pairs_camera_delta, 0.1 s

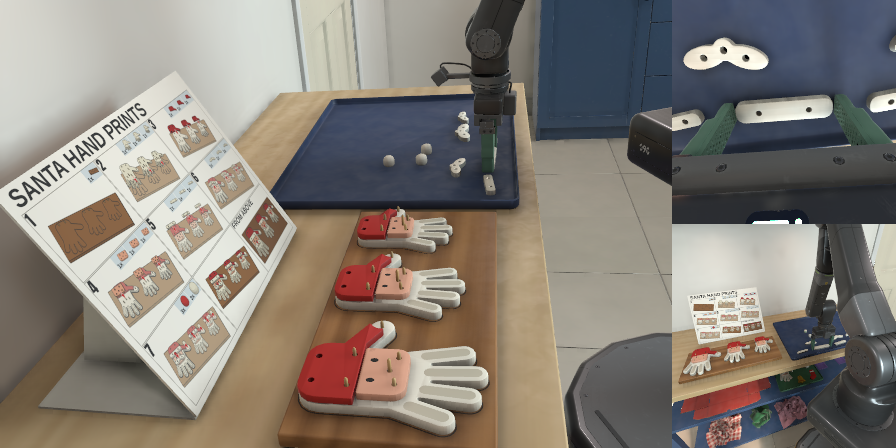R 279 -128 1232, 10 88 46, 25 -47 85, 97. Base. Camera 497, -10 -88 -46

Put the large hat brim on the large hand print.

position x=+0 y=+0 z=+0 rotation rx=+0.0 ry=+0.0 rz=-0.1 grip=-8 | base forward=+0 left=+0 turn_left=+0.0
